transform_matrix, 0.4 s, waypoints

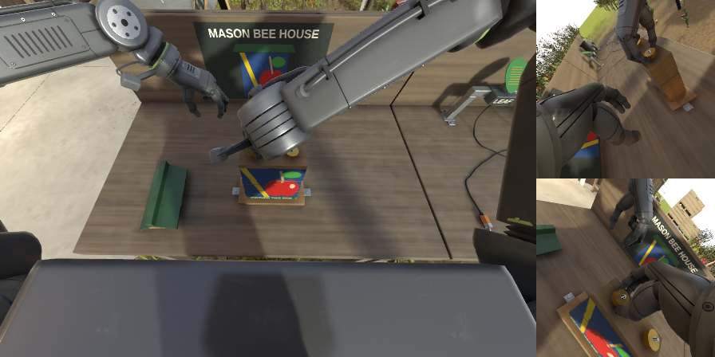R 377 34 215, 0 0 -100, 96 28 0, 20, tips 8 22 104, 20 55 106, 6 54 105, -8 36 47, -18 35 43. L 482 148 222, 0 1 -100, -6 100 1, 40, tips 13 -13 104, 20 -65 105, 5 -66 105, -8 -34 56, -18 -33 50. Base. Camera 119 1 563, 47 0 -88, 1 -100 0
right matrix: -0.283 0.959 0.005 0.377 0.959 0.283 -0.001 0.034 -0.002 0.004 -1.000 0.215; gripper: 0.020; thumb: 0.008 0.022 0.104; index: 0.020 0.055 0.106; middle: 0.006 0.054 0.105; ring: -0.008 0.036 0.047; little: -0.018 0.035 0.043
left matrix: -0.998 -0.061 -0.001 0.482 -0.061 0.998 0.005 0.148 0.000 0.005 -1.000 0.222; gripper: 0.040; thumb: 0.013 -0.013 0.104; index: 0.020 -0.065 0.105; middle: 0.005 -0.066 0.105; ring: -0.008 -0.034 0.056; little: -0.018 -0.033 0.050
base: 0.000 0.000 0.000

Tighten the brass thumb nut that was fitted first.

right matrix: -0.288 0.958 -0.004 0.377 0.958 0.288 -0.002 0.035 -0.001 -0.004 -1.000 0.215; gripper: 0.030; thumb: 0.010 0.016 0.104; index: 0.020 0.061 0.106; middle: 0.006 0.061 0.105; ring: -0.008 0.036 0.048; little: -0.018 0.034 0.044
left matrix: -0.998 -0.061 0.000 0.482 -0.061 0.998 0.005 0.148 0.000 0.005 -1.000 0.221; middle: 0.004 -0.066 0.105; little: -0.018 -0.033 0.049
base: 0.000 0.000 0.001
